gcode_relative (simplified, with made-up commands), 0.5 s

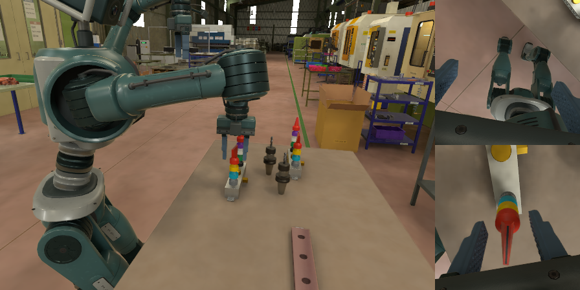R 419 -101 132, -1 0 -100, 91 -40 -1, 50. L 314 160 415, 0 0 -100, 0 -100 0, 110. Base. Camera 108 -860 457, 30 89 -34, 95 -31 2

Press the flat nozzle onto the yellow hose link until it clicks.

T1 G91 G1 X-0.2 Y-0.2 Z-10.3 A-0.1 B0.1 C0.0 S0.0
